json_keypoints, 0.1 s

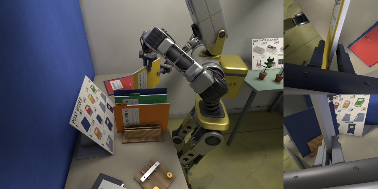R 316 -254 992, 47 88 -2, 88 -47 0, 7. L 372 -150 1070, 0 0 -100, 88 -47 0, 26. Base. Camera 220 776 1540, 17 -79 -59, -98 -19 -2
{"right": {"points": [259.7, -359.8, 994.4, 304.3, -247.6, 992.1, 327.9, -260.1, 992.1]}, "left": {"points": [371.4, -149.7, 1190.1, 391.9, -160.4, 1070.1, 351.4, -138.9, 1070.0]}, "base": [0.0, 0.0, 0.000]}

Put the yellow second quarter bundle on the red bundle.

{"right": {"points": [259.5, -359.4, 995.0, 307.1, -248.8, 994.3, 324.8, -258.3, 994.3]}, "left": {"points": [371.1, -149.4, 1190.1, 391.6, -160.1, 1070.2, 351.1, -138.7, 1070.1]}}
